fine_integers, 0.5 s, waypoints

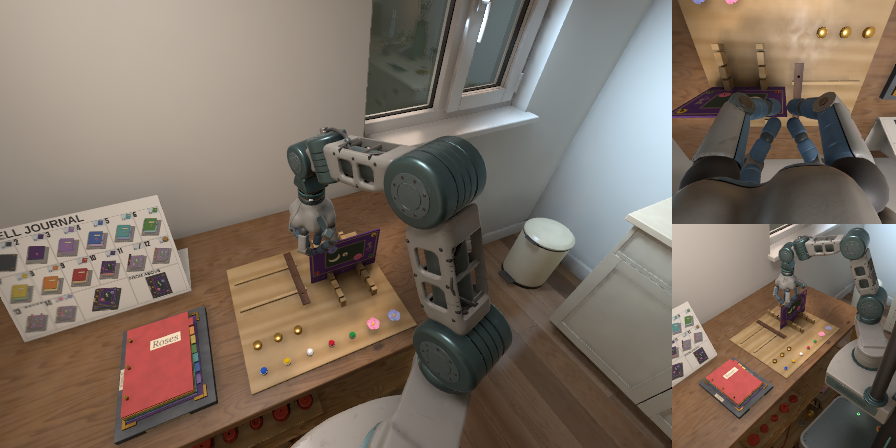R 542 10 214, 3 2 -100, 67 75 3, 19, tips 0 -19 158, 19 0 157, 0 19 157, -19 0 158. Base. Camera 18 135 794, 69 -24 -69, -33 -94 0
54218,1034,21412,11134,29151,398,1876,0,-1870,15767,1922,0,15730,0,1905,15736,-1888,0,15754,0,0,0

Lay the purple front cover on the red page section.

57957,-13654,19397,11017,29068,319,1847,0,-1866,15769,1916,0,15734,0,1865,15752,-1899,0,15762,-2,-1,3
